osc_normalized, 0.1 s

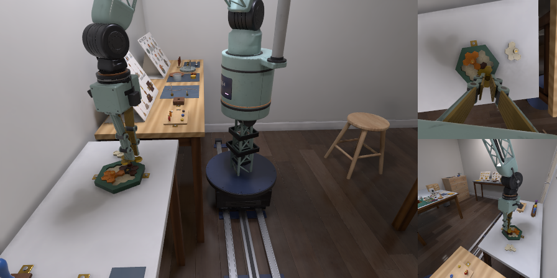R 712 431 879, -1 1 -100, -63 -78 0, 16. Base. Camera 745 1137 1316, -35 -78 -51, -91 41 -1

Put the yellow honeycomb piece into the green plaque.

[0.056, -0.029, -0.003, 0.000, -0.002, 0.232, 1.00, 0.000, 0.000, 0.000]
